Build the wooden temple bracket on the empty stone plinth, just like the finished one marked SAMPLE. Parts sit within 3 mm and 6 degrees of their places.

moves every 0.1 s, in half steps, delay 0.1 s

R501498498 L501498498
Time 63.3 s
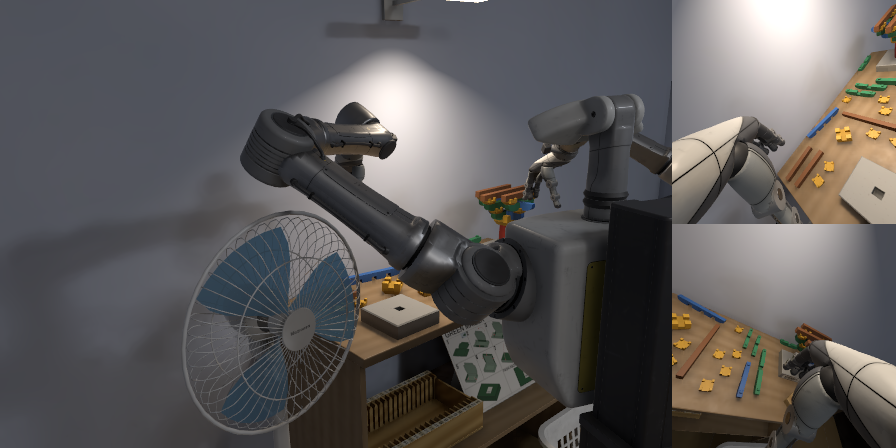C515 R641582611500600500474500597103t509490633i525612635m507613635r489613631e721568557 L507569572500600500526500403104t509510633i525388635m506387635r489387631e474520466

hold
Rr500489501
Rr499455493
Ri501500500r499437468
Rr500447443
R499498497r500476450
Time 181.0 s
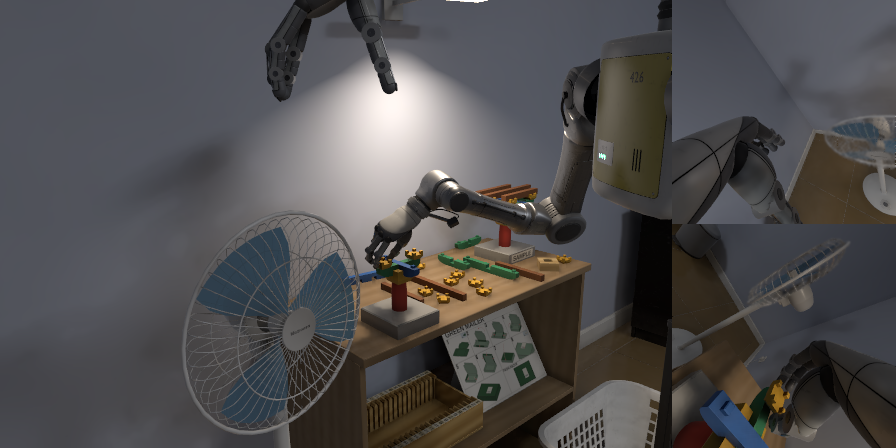C515 R524605567466588533422493438039t514522634i525578635m507578635r489546560e642588579 L499497406500600500600500498104t509510633i525388635m506387635r489387631e592448346

R510450525497492496500r500497507
R527454554495482493500i500501500r500498507
R545466581490476488500
R561476591488472487500r500500503e553402596
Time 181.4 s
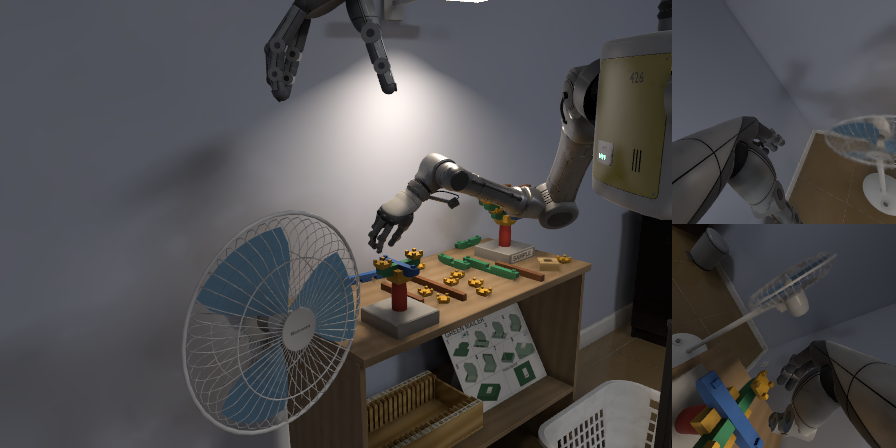C515 R528597575466590528428494431039t514523634i525578635m507579635r489543569e642581589 L499497406500600500600500498104t509510633i525388635m506387635r489387631e592448346

R572480588488472487500e557404578
R580490581491472487500e557410560
R582502573492472485500r500500501e550424543
R583522562492472485500
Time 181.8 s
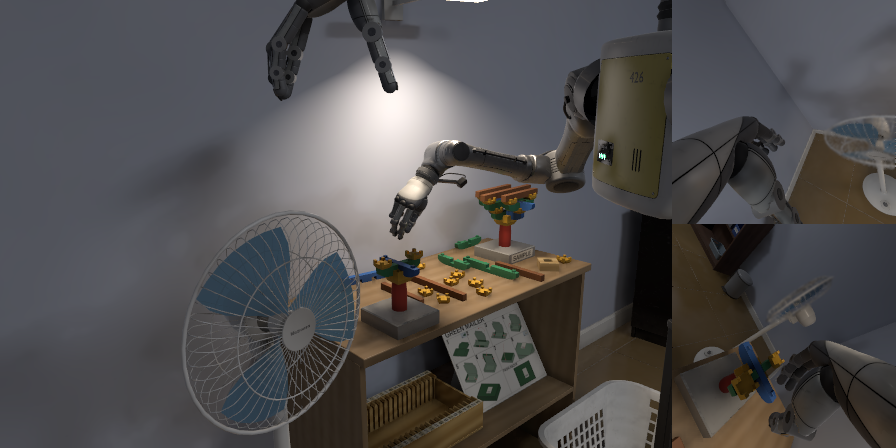C515 R543594592471594515443495418039t514523634i525579635m507579635r489543571e655561606 L500496407500600500600500498104t509510633i525388635m506387635r489387631e592448346

R582544550492472485500
R578566541495472484500
R570580531496472482500
R559590521496470482500
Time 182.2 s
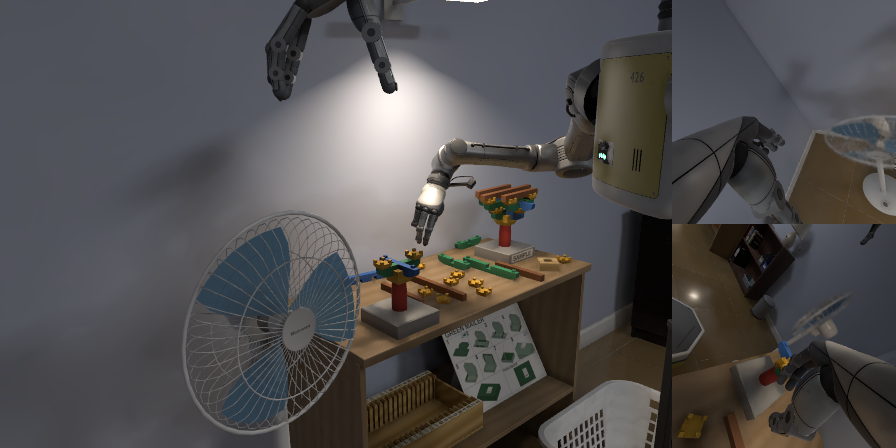C515 R560605602479598505460496408039t514523634i525579635m507579635r489543571e662552610 L499496407500600500600500498104t509510633i525388635m506387635r489387631e592448346

R548594515497472483500
R538598510497472483500
R529598505500472482500
R516590504501476485500
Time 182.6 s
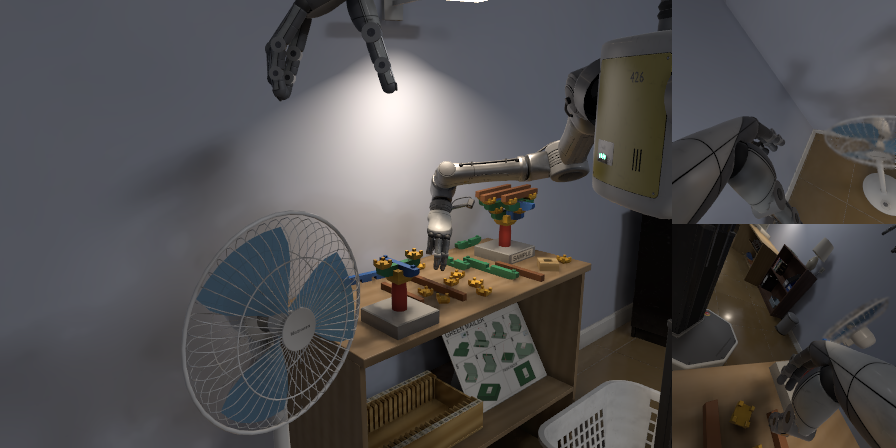C515 R569626605490600498480496402039t514523634i525579635m507579635r489543571e658554610 L499496407500600500600500498104t509510633i525388635m506387635r489387631e592448346

R511576501502480487500
R505558498500484491500
R503540499501488494500
R501520498502494496500
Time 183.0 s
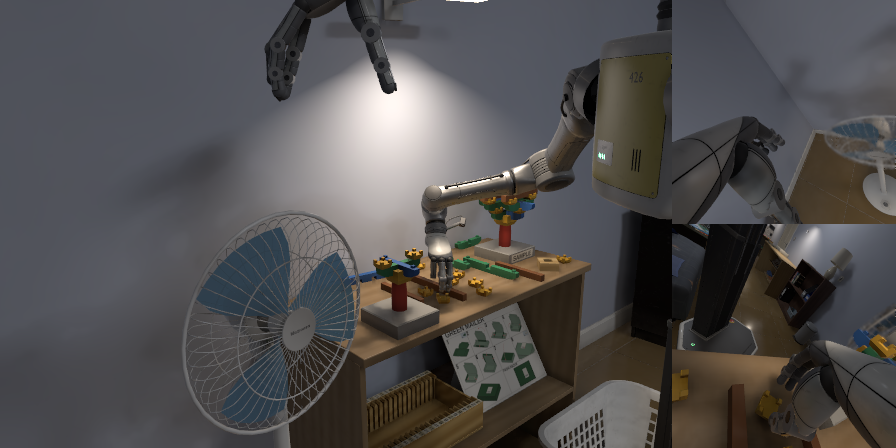C515 R571641606499600497494497400039t514523634i525579635m507579635r489543571e647560608 L499497407500600500600500498104t509510633i525388635m506387635r489387631e592448346

hold
hold
hold
hold
R503506499t500498500i500501500m500502500
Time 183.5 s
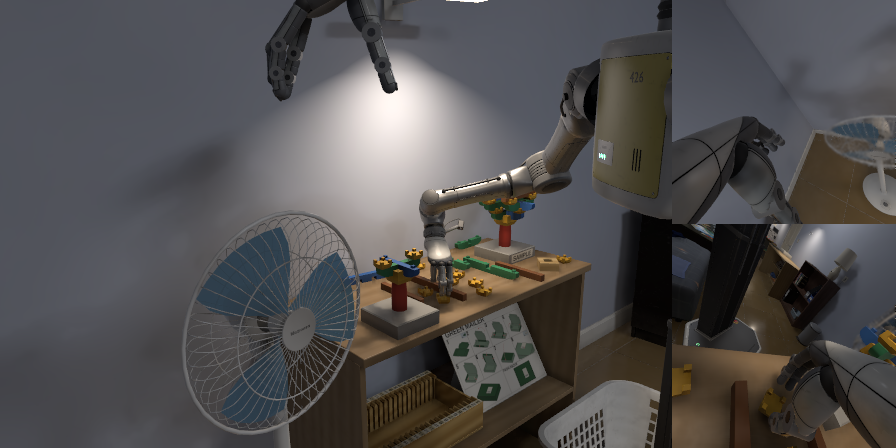C515 R571643605500600498496498400039t514523634i525579635m507579635r489543571e645561608 L499496407500600500600500498104t509510633i525388635m506387635r489387631e592448346

R501516498503502499500t500497500i500502500
R501524498
R501528498
R503522499
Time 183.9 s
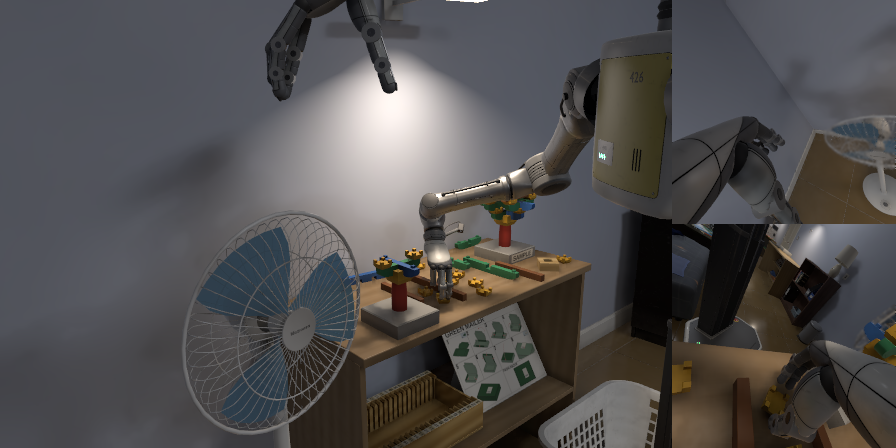C515 R571646605500600499495499400043t514521634i525580635m507581635r489543571e644563607 L499496407500600500600500498104t509510633i525388635m506387635r489387631e592448346

R503512499
R502504501
R501500498
hold
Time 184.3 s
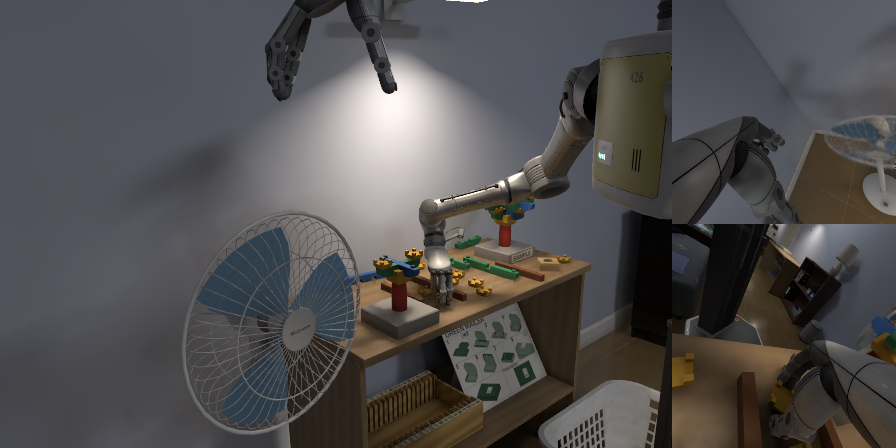C515 R571650606500600499495499400044t514520634i525581635m507581635r489543571e643564606 L499496407500600500600500498104t509510633i525388635m506387635r489387631e592448346

hold
Rt500503500i500498500m500498500
Rt501506500i500495500m500495500
hold
Rt501505500i500495500m500495500
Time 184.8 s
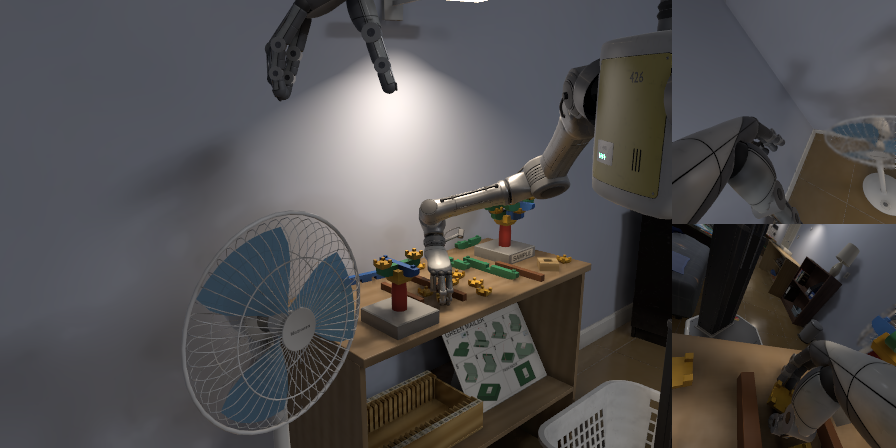C515 R571650606500600499495499400039t514523634i525579635m507579635r489543571e643564606 L499496407500600500600500498104t509510633i525388635m506387635r489387631e592448346

Rt501504500i500495500m500495500
Rt501504500i500495500m500495500
Rt500503499i500498499m500498499
Rt501512497i499496499m499496498r500501498
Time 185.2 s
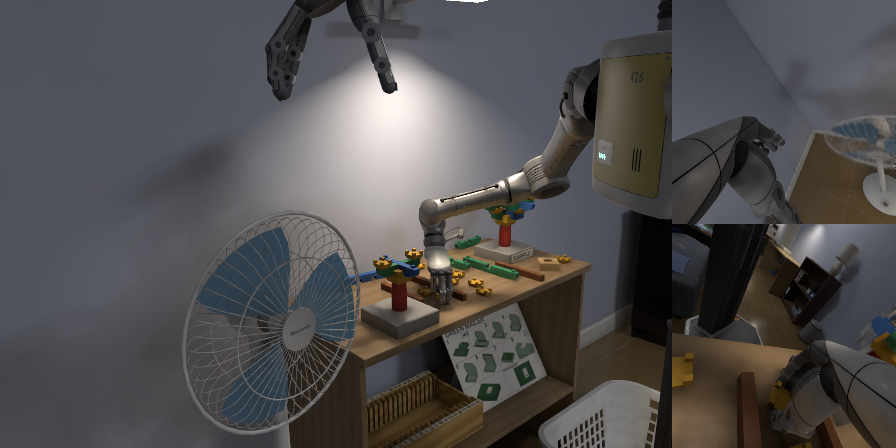C515 R571650606500600499495499400031t515526634i526573636m507574636r489543571e643564606 L499496407500600500600500498104t509510633i525388635m506387635r489387631e592448346

Rt502520495i499492498m499492497r500500497
Rt502522494i499490498m499490497r500500497
R501496498t502521494i499489497m500489496r500500497
R501484498t502521494r500500497
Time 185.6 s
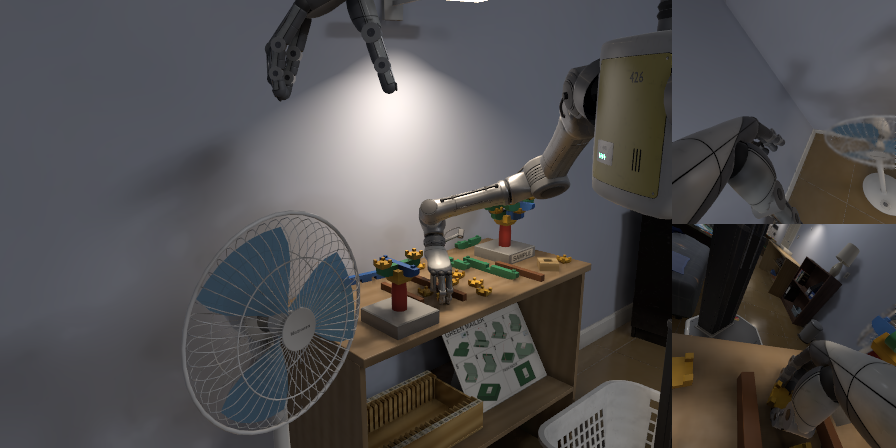C515 R571650606500600499495499400029t515528634i525574636m507574635r489543569e643564606 L499496407500600500600500498104t509510633i525388635m506387635r489387631e592448346

R503468499500502500500t501521494i499489497r500500497
R501446498500510500500t501521494r500500497
R499426497500518500500t501521494r500501497
R494410495499524502500t501521494r500501497
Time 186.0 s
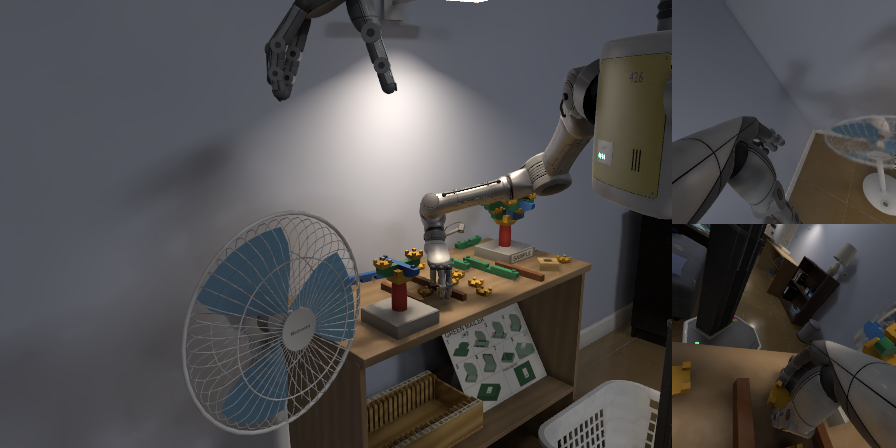C515 R571644606500600499492499400028t515528634i526573635m507573635r489543565e646562607 L499497407500600500600500498104t509510633i525388635m506387635r489387631e592448346

R487400494499530502500t501521494r500501497
R480396490500534500500t501521494r500501498
R474396489500534500500t501521494
R467398486497534501500t501521494r500502499
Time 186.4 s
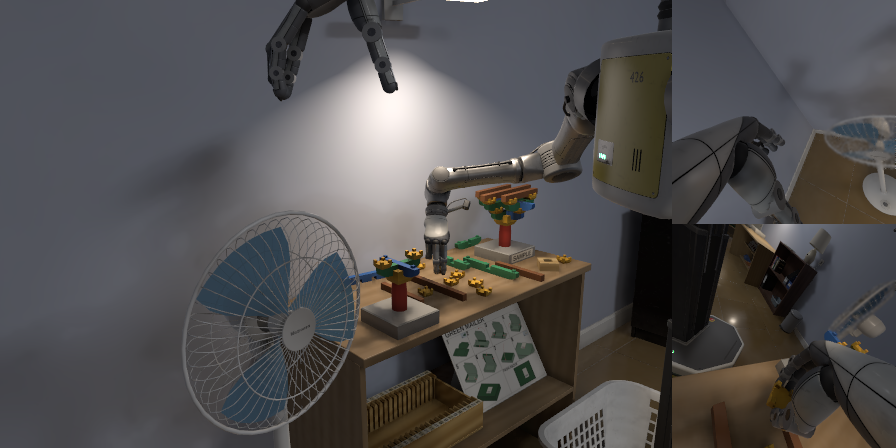C515 R568624605500600500472500404028t515528634i526573635m507573635r489545561e654554611 L499496407500600500600500498104t509510633i525388635m506387635r489387631e592448346

R460402482497534501500t501521494
R449410477500534500500t501521494
R437420473500534500500t501521494e473494509
R423444466499534502500t501521494
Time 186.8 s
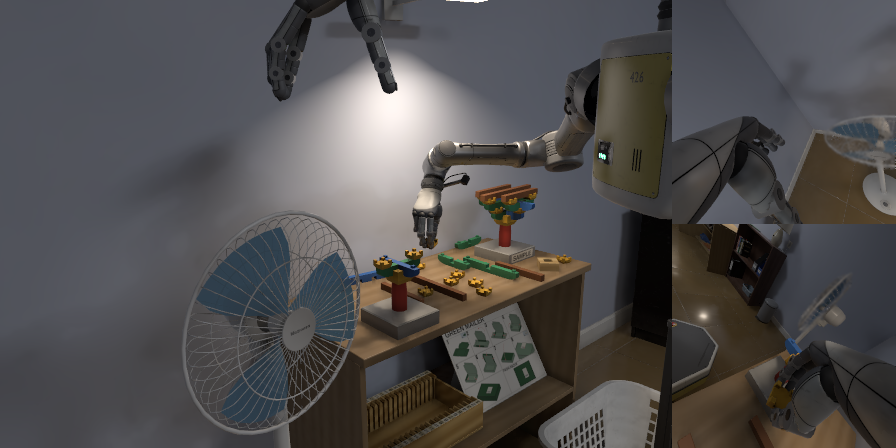C515 R559604601500600500449500414028t515528634i526573635m507573635r489547560e655548614 L499496407500600500600500498104t509510633i525388635m506387635r489387631e592448346

R413468459499532502500t501521494
R411490455499532502500t501521494
R412504456499532502500t501521494
R428516461501528503500t501521494
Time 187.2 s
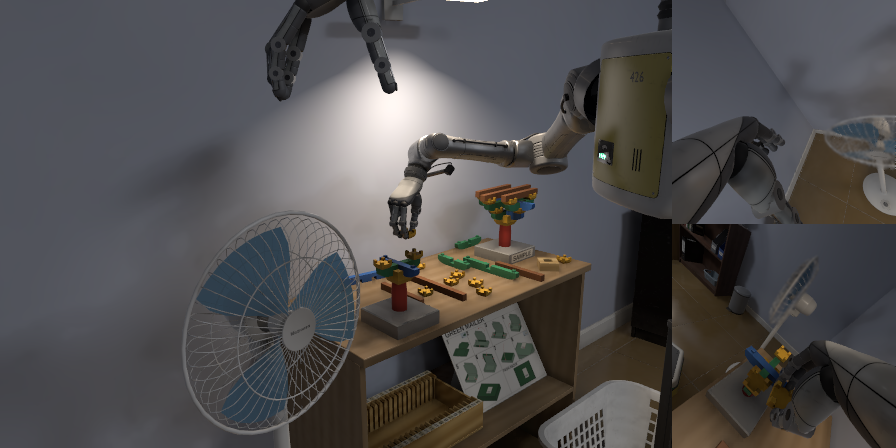C515 R542596593500600499430500429028t515528634i526573635m507573635r489547560e644551614 L499497407500600500600500498104t509510633i525388635m506387635r489387631e592448346

R443522471501522503500t501521494
R462528481501514503500t501521494
R481528488501506503500t501521494
R496516496t501521494
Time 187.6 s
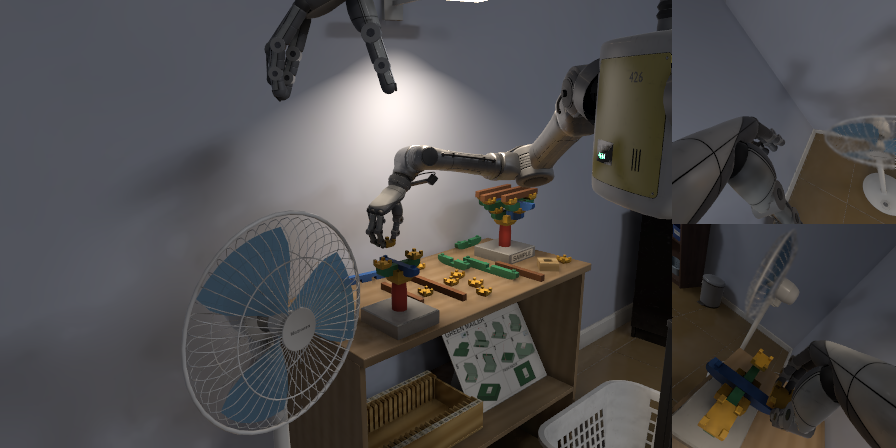C515 R529600587500600499419499441028t515528634i526573635m507573635r489547560e635558611 L499497406500600500600500498104t509510633i525388635m506387635r489387631e592448345

R501504498t501521494
Rt501521494
Rt501521494
Rt501521494
R503498499500502500500t501521494
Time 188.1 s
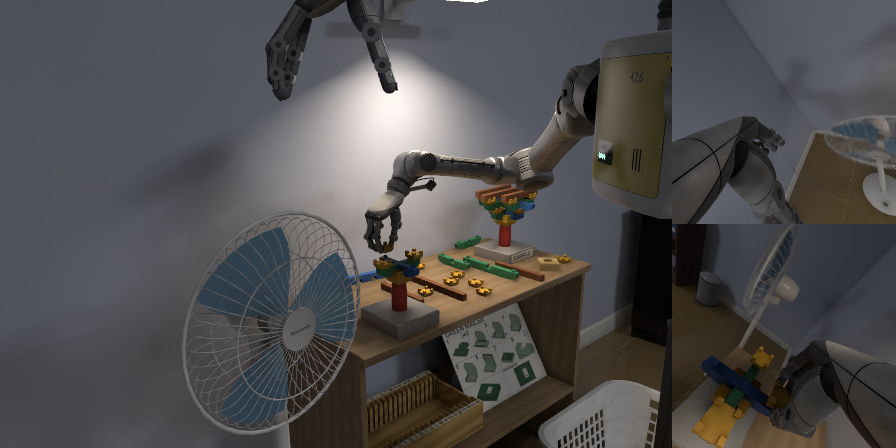C515 R528603587499600500419499442028t515528634i526573635m507573635r489547560e634559609 L499496407500600500600500498104t509510633i525388635m506387635r489387631e592448345

Rt501521494
R503498499500500500500t501521494
R501500498t501521494m499490497
R501504498t501521494
R504510497499502497500t501521494
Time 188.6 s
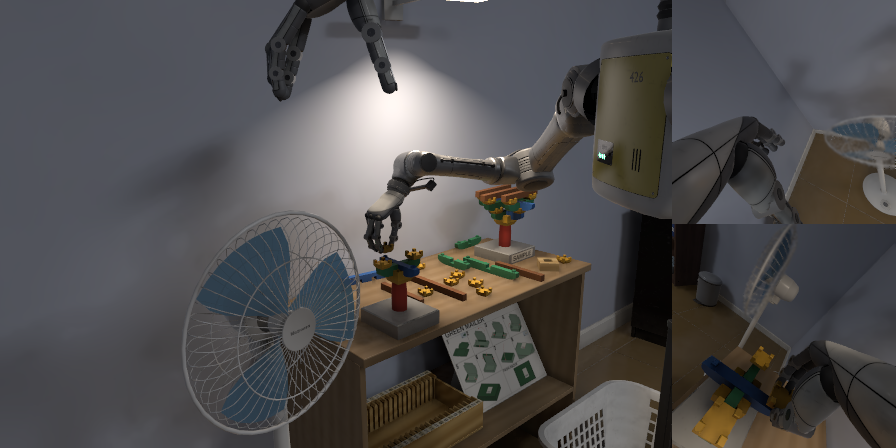C515 R528603587499600499418499442028t515528634i526573635m507573635r489547560e634560609 L499496407500600500600500498104t509510633i525388635m506387635r489387631e592448345

R504508497t501521494
R503504499500502500500t501521494
R503504499t501521494
R503508499t501521494
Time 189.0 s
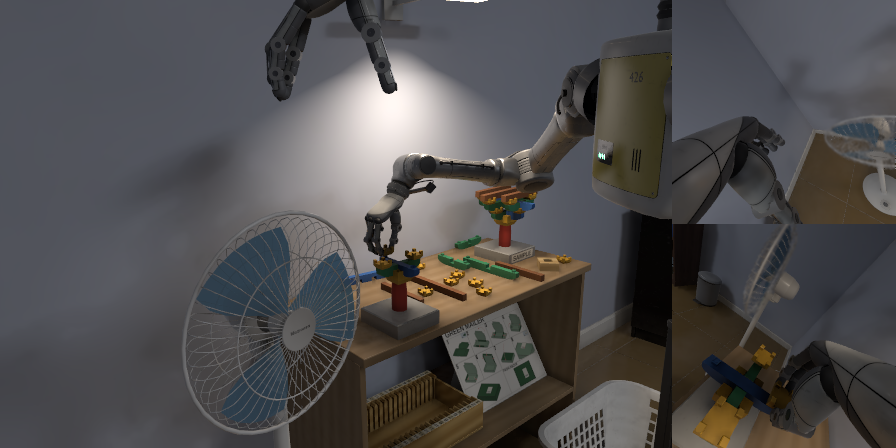C515 R528605586500600499418499443028t515528634i526573635m507573635r489547560e634560609 L499497407500600500600500498104t509510633i525388635m506387635r489387631e592448345

R503508499t501521494
R501504498t501521494
R501504498t501521494i498489497
R501504498t501521494
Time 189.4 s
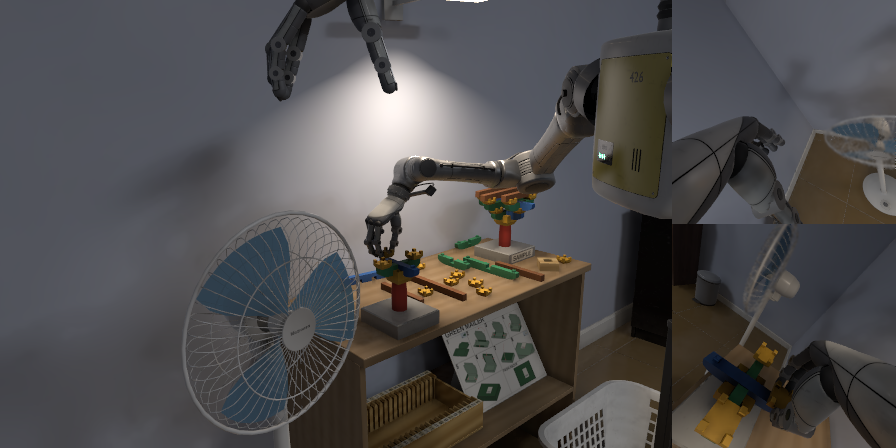C515 R528607587500600499418499443028t515528634i526573635m507573635r489547560e634561608 L499496407500600500600500498104t509510633i525388635m506387635r489387631e592448345

Rt501521494
Rt501521494
Rt501521494
Rt501521494
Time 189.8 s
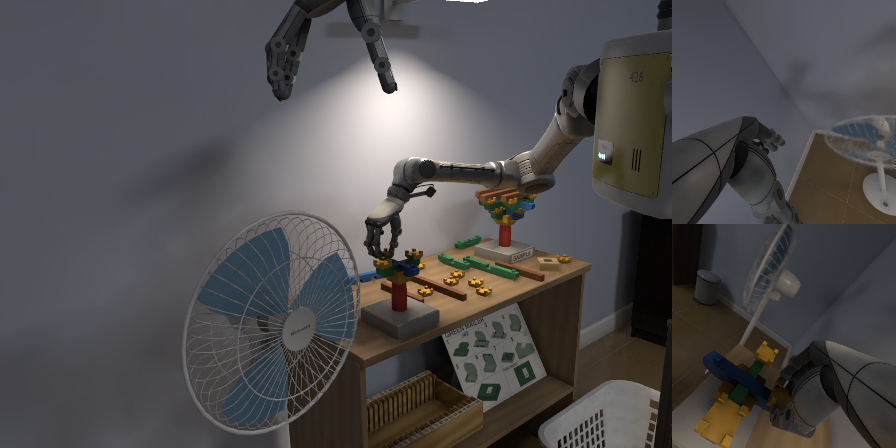C515 R528607586500600499418499443028t515528634i525573635m507573635r489547560e634561608 L499496407500600500600500498104t509510633i525388635m506387635r489387631e592448345

Rt501516496i499492498m500492497
Rt500505499i500497499m500497499
Rt500499500i500501500m500501500
hold
Ri500501500m500501500
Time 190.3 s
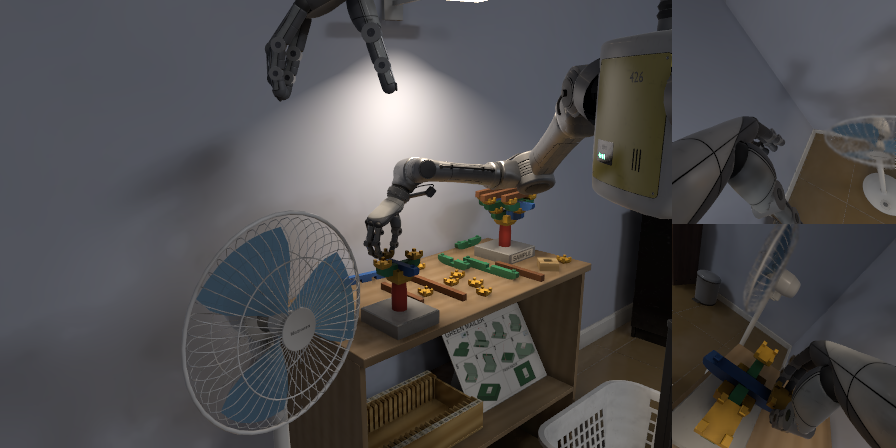C515 R528607586500600499418499443031t515526634i525574635m507574635r489547560e634561608 L499496407500600500600500498104t509510633i525388635m506387635r489387631e592448345

Rt500500499i500501500m500501500
Rt500498500i500503500m500503500
R503498499t499493500i500506500m500507500r500499503
Rt499494500m500506500r500499505
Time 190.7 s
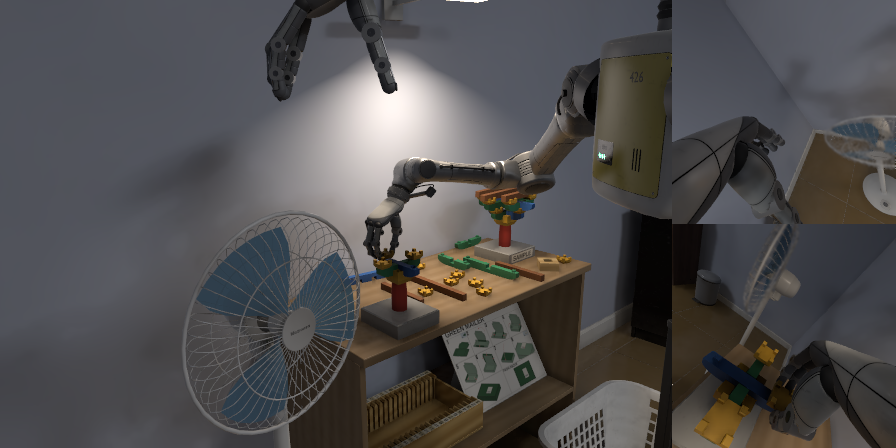C515 R528607586500600499418499443035t514525634i525577635m507577636r489547560e634561608 L499496407500600500600500498104t509510633i525388635m506387635r489387631e592448345

Rt499496500m500503500r500499506
R503496499t500499500r500499506
R501486498r500499505e494502499
R501472498r500498504
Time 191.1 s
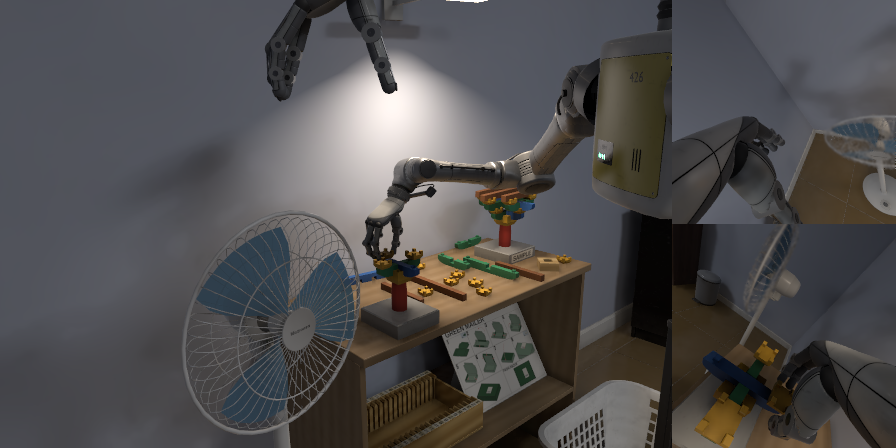C515 R528607587500600499418499443045t514520634i525581635m507581636r489545568e635561608 L499496407500600500600500498104t509510633i525388635m506387635r489387631e592448345

R504460502500508500500
R506454510500516500500
R511454523500526500500r500500501
R517460538500536500500
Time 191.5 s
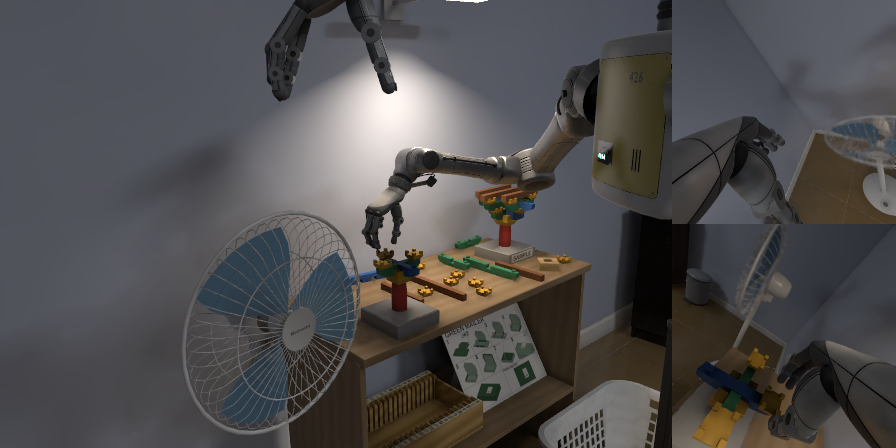C515 R528599588499600499413499450045t514520634i525581635m507581636r489543571e635560609 L499497407500600500600500498104t509510633i525388635m506387635r489387631e592448345

R520464544500540500500
R520466546500540500500
R521472547500540500500
R526482547502540501500e526514488
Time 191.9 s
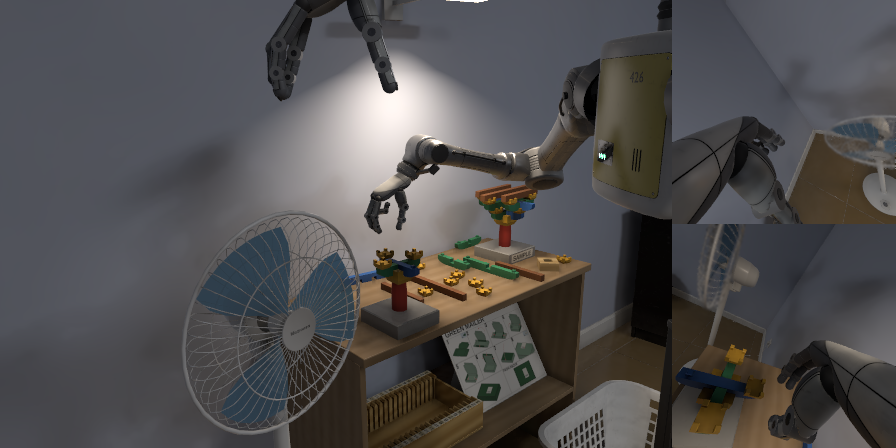C515 R532592598499600499403499477045t514520634i525581635m507581636r489543571e641559610 L499496407500600500600500498104t509510633i525388635m506387635r489387631e592448345

R532500543502538501500e530524480
R537518537500538500500
R539530533501540498500
R539536529503540499500
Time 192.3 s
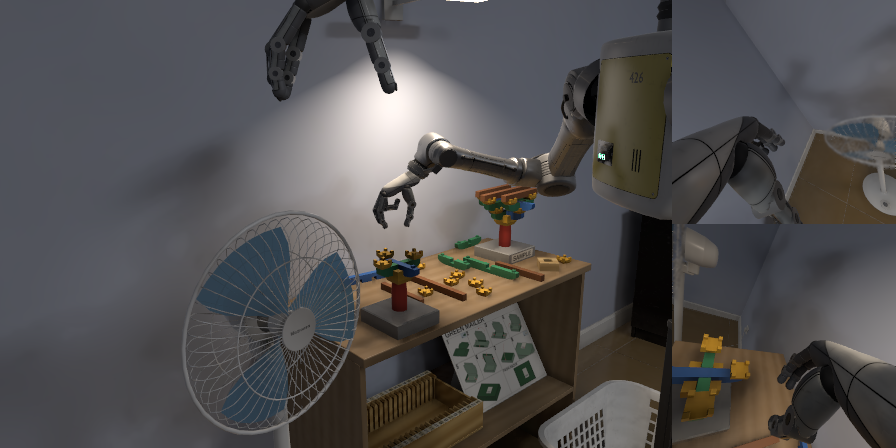C515 R538593607499600499400499506045t514520634i525581635m507581636r489543572e649563606 L499496407500600500600500498104t509510633i525388635m506387635r489387631e592449346

R537542525502540501500
R534546522502540501500
R533548519503540499500
R532550516503538499500
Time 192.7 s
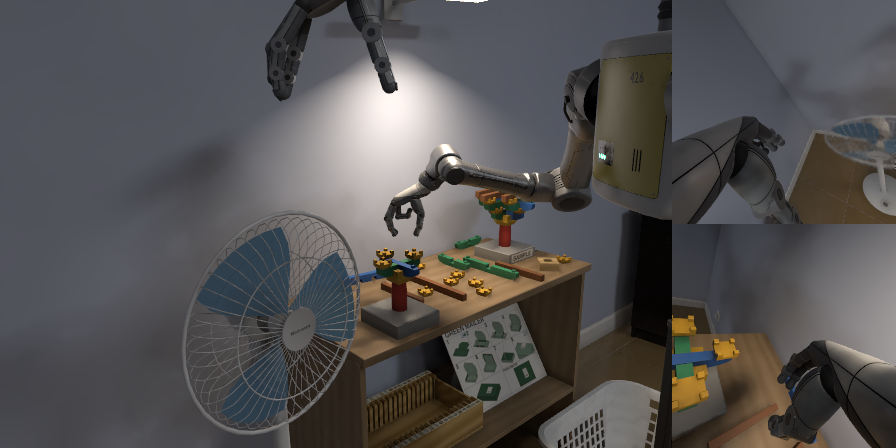C515 R546602613498600500406498535045t514520634i525581635m507581636r489543572e655572597 L499496407500600500600500498104t509510633i525388635m506387635r489387631e592449346

R531552513501538498500
R530552511501540498500
R527554509503540499500
R525556508502540501500
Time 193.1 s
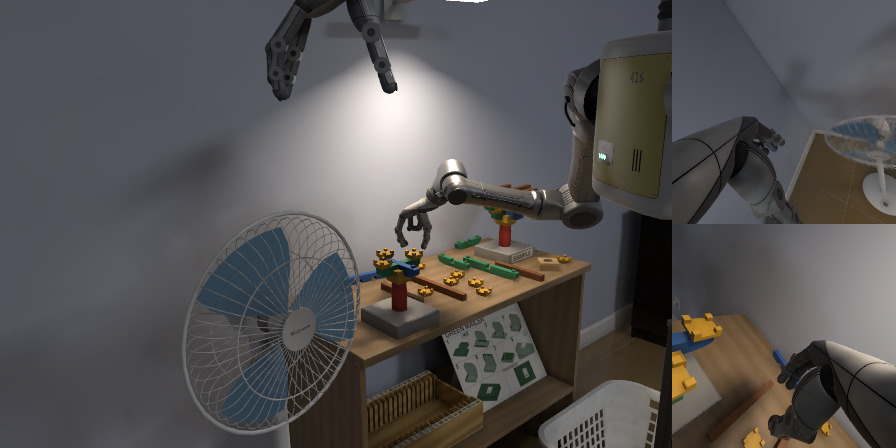C515 R552613616499600500421499561045t514520634i525581635m507581636r489543572e658581586 L499496407500600500600500498104t509510633i525388635m506387635r489387631e592449346

R524556505500538500500
R524556505501538498500
R521556506503540499500
R521558506503536499500
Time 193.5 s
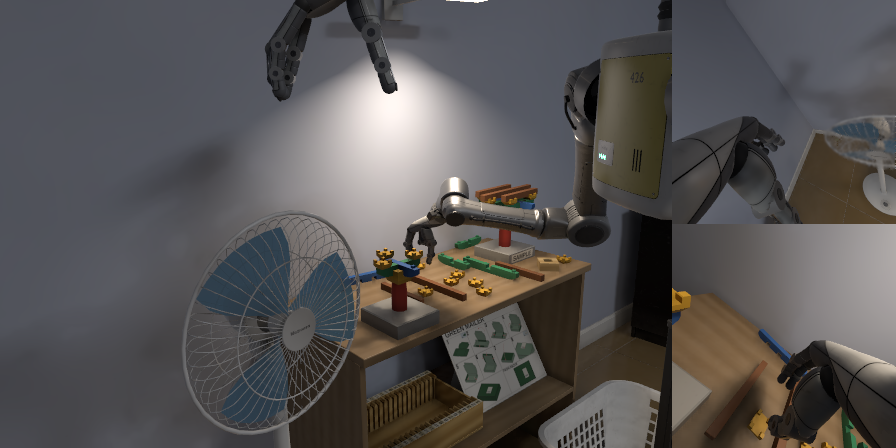C515 R557625618499600501441499581045t514520634i525581635m507581636r489543572e656589573 L499496406500600500600500498104t509510633i525388635m506387635r489387631e592449346

R521564504501524498500
R518568505
R513560502500502500500
R509544500
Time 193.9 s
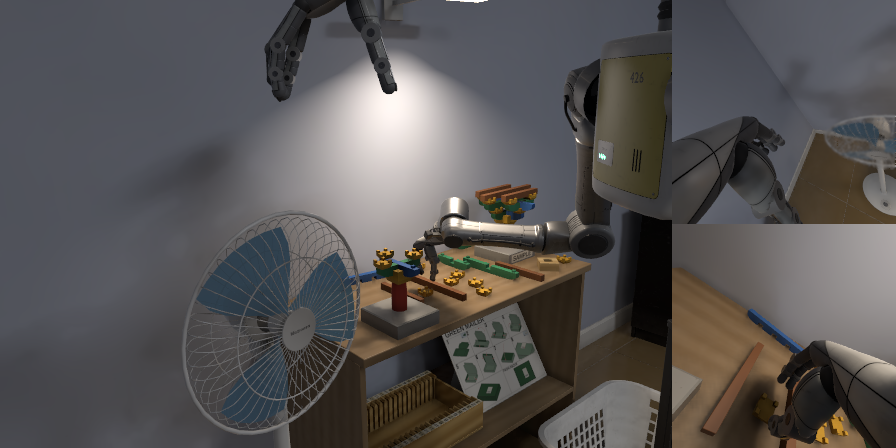C515 R561638619500600501454499589045t514520634i525581635m507581636r489543572e655593564 L499497406500600500600500498104t509510633i525388635m506387635r489387631e592449346

R504522500
hold
hold
hold
hold
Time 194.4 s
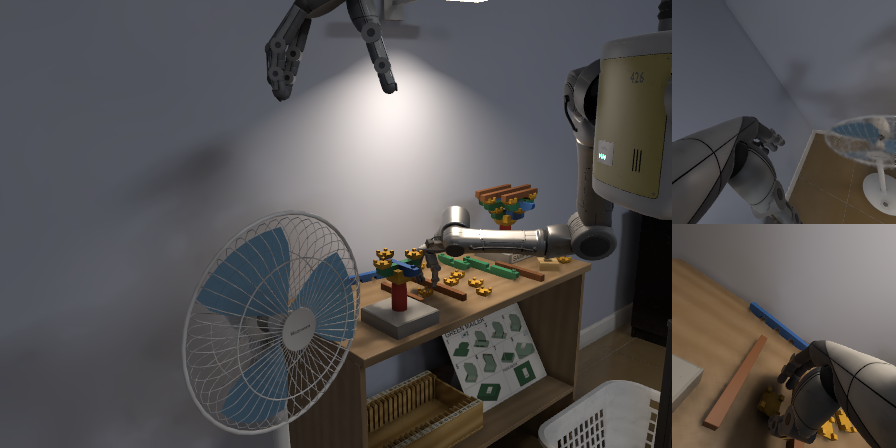C515 R561643619500600501454499589045t514520634i525581635m507581636r489543572e655594562 L499497406500600500600500498104t509510633i525388635m506387635r489387631e592449346

R500508500502500501500
R497516501
R496518498
R498518499
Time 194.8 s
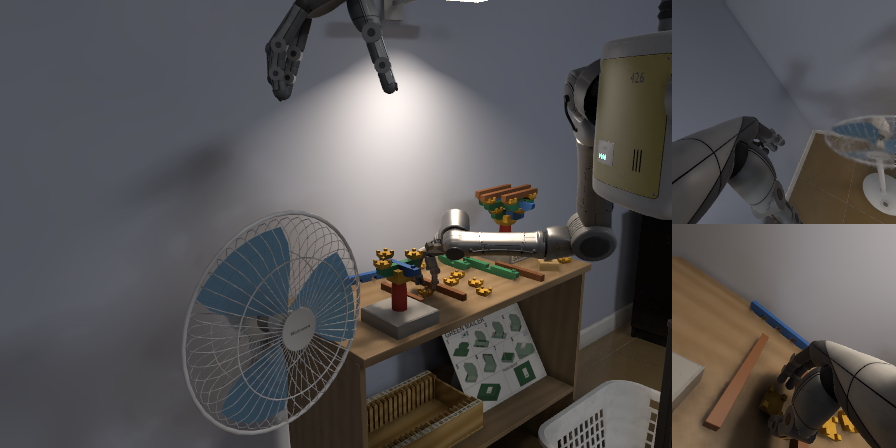C515 R561645620499600502454498589045t514520634i525581635m507581636r489543572e654594561 L499497406500600500600500498104t509510633i525388635m506387635r489387631e592449346

R502520501
R503518499
R503514499
R501510498e500498504
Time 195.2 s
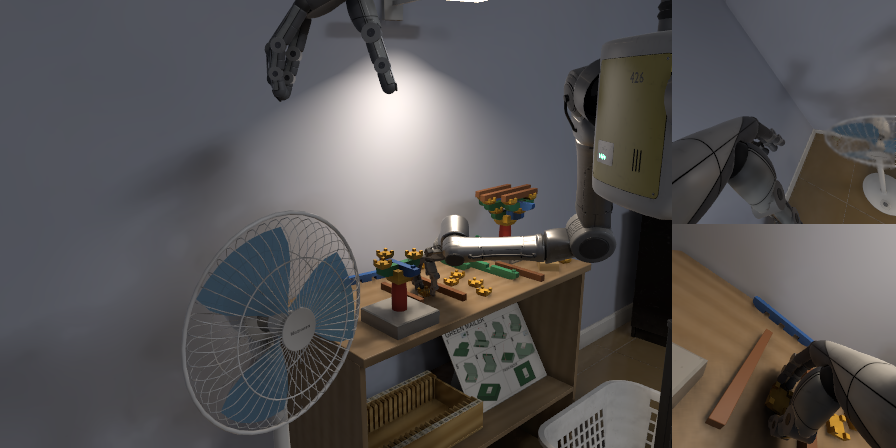C515 R561649619499600502454498589045t514520634i525581635m507581636r489543572e654595560 L499497406500600500600500498104t509510633i525388635m506387635r489387631e592449346

R502504501e502496505
hold
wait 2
Rt500503500i500497500m500496500
Rt501504500i500495500m500494500
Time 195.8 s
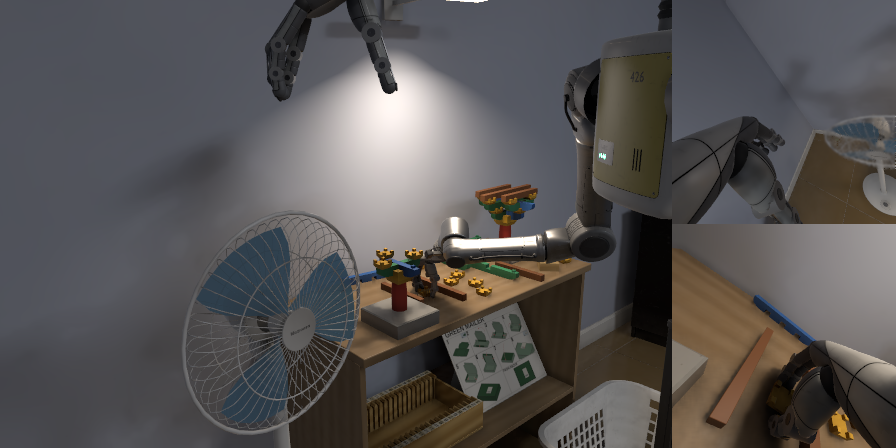C515 R561650620499600502454498589045t514520634i525581635m507581636r489543572e654594561 L499497406500600500600500498104t509510633i525388635m506387635r489387631e592448346

Rt501504500
Rt501504500i500495500m500494500
Ri500495500m500494500
Rt501503500i500495500m500494500
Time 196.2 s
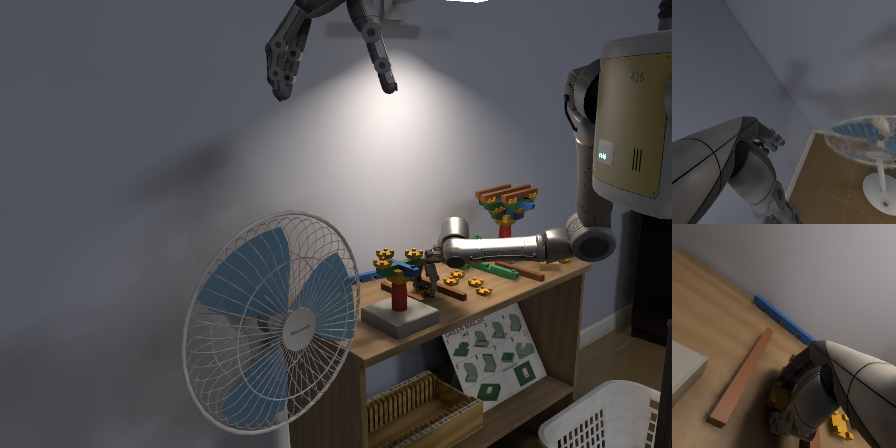C515 R561650620499600502454498589035t514524634i525576635m507575636r489543572e654594561 L499497406500600500600500498104t509510633i525388635m506387635r489387631e592448346

Rt500499500i500495500m500499499
Rt500503500i500499500m500497499
Rt501512498i500496499m500494498r500500498
Rt502521495i499493498m499491497r500500497
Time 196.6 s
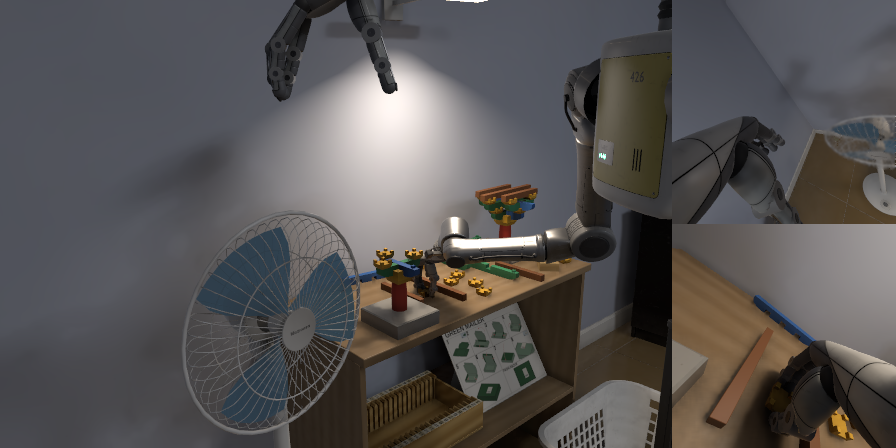C515 R561650620499600502454498589032t514523634i526571636m507571635r489543572e654594561 L499497406500600500600500498104t509510633i525388635m506387635r489387631e592448346

R501490498500498500500t502523494i499491497m499490496r500500497
R501476498t502523494i498489497m499488496r500500497
R501458498500490500500t502522495r500500497
R500440500500480500500t502522494i499489497r500500497
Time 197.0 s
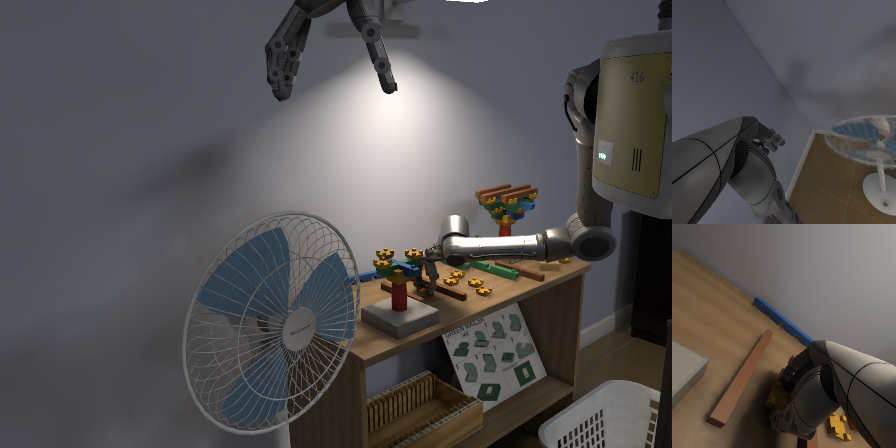C515 R561648619499600502453498588028t515526634i525571635m507571635r489544568e654594561 L499497406500600500600500498104t509510633i525388635m506387635r489387631e592448346

R501430498500470500500t502522494r500500497
R498424495499464502500t502522494r500501497
R495422493499462502500t502522494r500501497
R491420491500460500500t502522494r500501497e528452574
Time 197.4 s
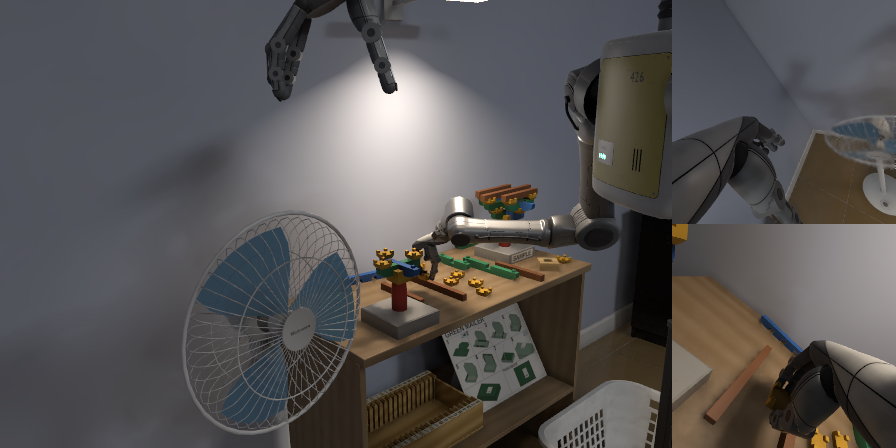C515 R560634619499600502437497577028t515526634i526571635m507571636r489544564e661589570 L499497406500600500600500498104t509510633i525388635m506387635r489387631e592448346

R488422485500460500500t502522494r500501498e522446576
R485422481498460499500t502522494r500501498e513446572
R483424476498460499500t502522494r500502499e506446568
R479426471498460499500t502522494e498446566
